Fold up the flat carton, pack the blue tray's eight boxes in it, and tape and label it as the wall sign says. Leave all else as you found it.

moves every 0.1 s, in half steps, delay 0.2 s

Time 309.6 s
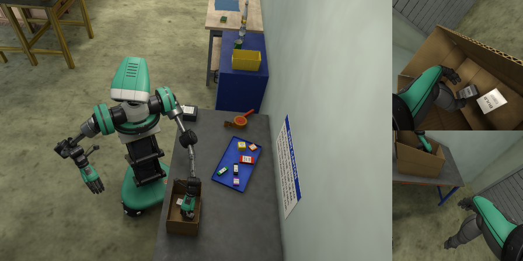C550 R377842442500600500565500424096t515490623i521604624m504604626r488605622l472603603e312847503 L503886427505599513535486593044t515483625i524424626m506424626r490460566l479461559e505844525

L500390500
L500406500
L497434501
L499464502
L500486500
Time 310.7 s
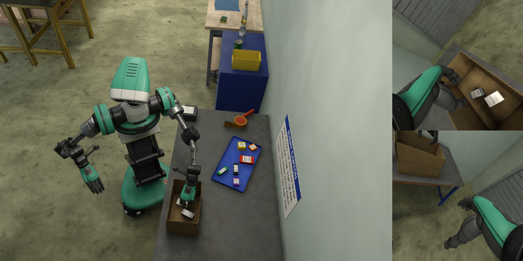C550 R377842442500600500565500424096t515490623i521604624m504604626r488605622l472603603e312847503 L503859427505599513535486593044t515483625i524424626m506424626r490460566l479461559e508833522

L500498500
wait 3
L510498513500494500500t500505500i500495500m500495500
L523496529497488501500t500510500i500489500m500490500
L542494555496478505500t500512500i500488500m500488500
L559494577497468507500
L571494590497462507500
L575498596497462507500
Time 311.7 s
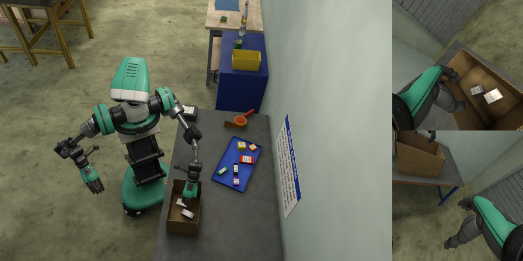C550 R377842442500600500565500424096t515490623i521604624m504604626r488605622l472603603e312847503 L508858435502599512525488596065t515493625i524413626m506413626r490460566l479461559e516840531

L576500599495460507500
L576504599497460507500
L575512596497460507500
L575520596497462507500
L573528595497462507500
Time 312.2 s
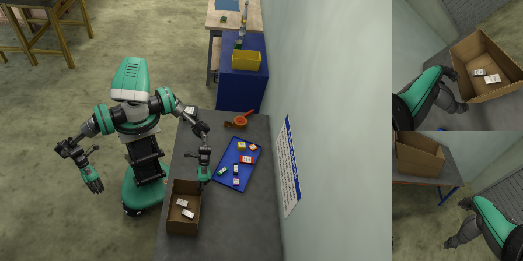C550 R377842442500600500565500424096t515490623i521604624m504604626r488605622l472603603e312847503 L528859461493600506488493599069t515495625i524411626m506411626r490460566l479461559e528849556

L573532595497462507500
L571534595497462507500
L571534595497462507500
L571536595497462507500
L571536595497462507500
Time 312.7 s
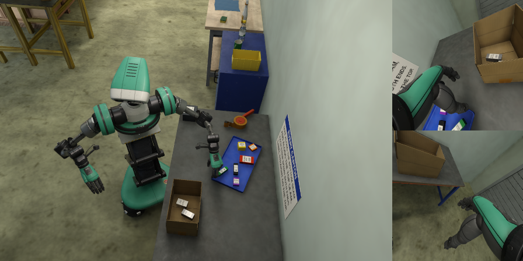C550 R377842442500600500565500424096t515490623i521604624m504604626r488605622l472603603e312847503 L546867485486599498456495590069t515495625i524411626m506411626r490460566l479461559e532852585

L570536597497462507500
L570536597498462506500
L570538597498462506500
L568538596498462506500
L568540596497462507500
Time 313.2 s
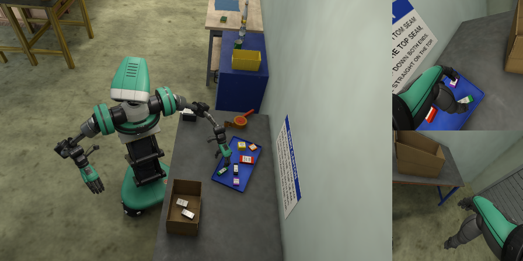C550 R377842442500600500565500424096t515490623i521604624m504604626r488605622l472603603e312847503 L563875509482598488429496571069t515495625i524411626m506411626r490460566l479461559e524855606

L568540596497462507500
L568540596497462507500
L566538595498462506500
L566538595498462506500
L566538595497462507500
